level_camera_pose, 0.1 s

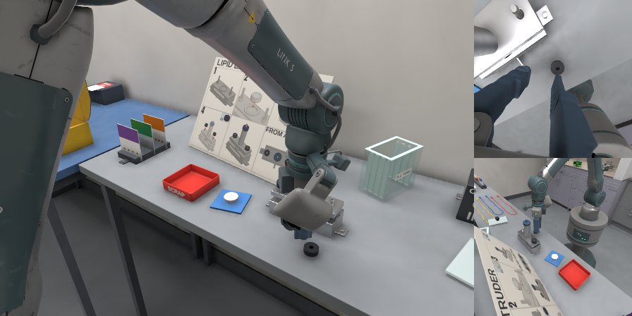R 107 416 475, 1 100 1, 9 0 -100, 40. Camera 473, -2 47 88, 100 4 0
R527604369501600501509500400040

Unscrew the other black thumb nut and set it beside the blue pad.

R514599377501600500468500405040
